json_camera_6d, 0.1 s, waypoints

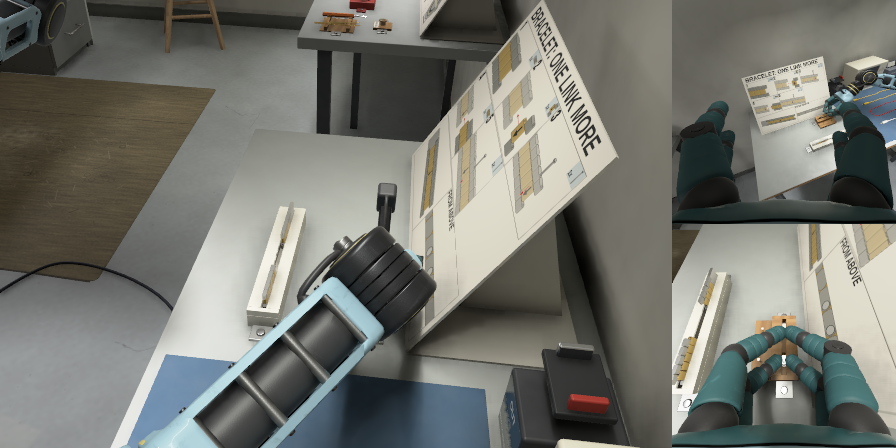R 48 60 710, 7 6 100, 99 9 -7, 0, tips 19 -5 131, 19 8 131, -19 8 131, -19 -9 131. L -175 -399 748, 88 47 -9, -42 65 -64, 112, tips 19 66 131, 19 -66 131, -19 -66 131, -19 66 131. Base. Camera 527, 3 -80 -60
{"right": {"position": [0.048, 0.060, 0.710], "rotation": [0.091, -0.994, 0.055, 0.994, 0.087, -0.072], "gripper": 0.000, "thumb": [0.019, -0.005, 0.131], "index": [0.019, 0.008, 0.131], "middle": [-0.019, 0.008, 0.131], "ring": [-0.019, -0.009, 0.131]}, "left": {"position": [-0.175, -0.399, 0.748], "rotation": [0.241, -0.599, -0.763, -0.415, 0.647, -0.639], "gripper": 0.112, "thumb": [0.019, 0.066, 0.131], "index": [0.019, -0.066, 0.131], "middle": [-0.019, -0.066, 0.131], "ring": [-0.019, 0.066, 0.131]}, "base": [0.000, 0.000, 0.000]}

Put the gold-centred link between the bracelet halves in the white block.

{"right": {"position": [0.045, 0.045, 0.702], "rotation": [0.091, -0.994, 0.055, 0.994, 0.087, -0.072], "gripper": 0.000, "thumb": [0.019, -0.002, 0.130], "index": [0.019, 0.004, 0.130], "middle": [-0.019, 0.003, 0.129], "ring": [-0.019, -0.004, 0.130]}, "left": {"position": [-0.175, -0.399, 0.747], "rotation": [0.240, -0.599, -0.764, -0.415, 0.648, -0.638], "gripper": 0.112, "thumb": [0.019, 0.066, 0.131], "index": [0.019, -0.066, 0.131], "middle": [-0.019, -0.066, 0.131], "ring": [-0.019, 0.066, 0.131]}, "base": [0.001, 0.000, 0.000]}
